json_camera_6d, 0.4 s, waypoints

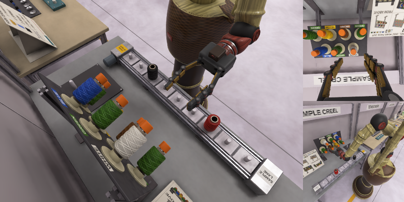R 84 -21 496, -72 68 -13, 67 63 -39, 75. Base. Camera 820, -2 -50 -86
{"arm": {"position": [0.084, -0.021, 0.496], "rotation": [0.179, 0.371, 0.911, 0.669, 0.633, -0.389], "gripper": 0.075}, "base": [0.000, 0.000, 0.000]}

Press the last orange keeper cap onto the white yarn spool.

{"arm": {"position": [0.102, -0.038, 0.500], "rotation": [0.179, 0.372, 0.911, 0.665, 0.637, -0.391], "gripper": 0.075}, "base": [0.000, 0.000, 0.000]}
